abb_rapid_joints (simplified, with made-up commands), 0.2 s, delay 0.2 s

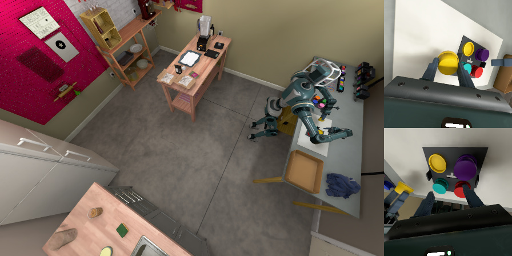R joints 77 67 -78 99 -69 89 -142, 409 -289 110, -21 39 -90, -17 -92 -36, 69. L joints 68 14 -75 104 61 -75 76, 422 -102 102, 22 -46 -86, -22 -88 41, 45. Torso joints 400. Base. Camera -783 -1209 1476, -15 39 -91, 96 28 -4
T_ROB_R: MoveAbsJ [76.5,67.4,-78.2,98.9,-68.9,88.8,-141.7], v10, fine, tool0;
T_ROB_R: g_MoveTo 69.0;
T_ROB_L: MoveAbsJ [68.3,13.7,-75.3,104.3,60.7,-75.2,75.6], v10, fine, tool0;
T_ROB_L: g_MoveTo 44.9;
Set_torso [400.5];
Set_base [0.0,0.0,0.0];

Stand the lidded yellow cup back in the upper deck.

T_ROB_R: MoveAbsJ [74.9,65.6,-80.1,94.4,-53.1,87.1,-144.8], v150, fine, tool0;
T_ROB_L: MoveAbsJ [59.6,22.7,-73.3,117.8,47.1,-61.3,79.5], v300, fine, tool0;
T_ROB_L: g_MoveTo 38.9;
Set_torso [398.5];
Set_base [0.1,0.2,0.0];
